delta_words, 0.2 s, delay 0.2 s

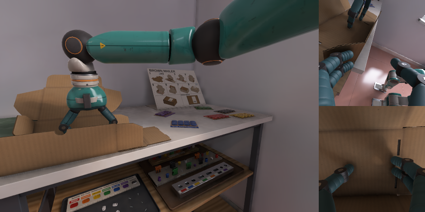R -187 155 354, -3 99 11, 90 -2 44, 69, tips 0 -43 145, 12 43 147, -12 45 146. L -316 108 181, 81 44 40, 57 -37 -74, 69, tips 0 44 144, 12 -42 145, -12 -43 146. Base. Camera 954, 0 18 98, 100 0 0

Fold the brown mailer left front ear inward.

R right 3 down 17 away 1 tipright 1 open 1t500498501i500500500m500497501 L right 49 away 51 tipnear 10 tipright 1 open 1t500500500i500497501m500500500
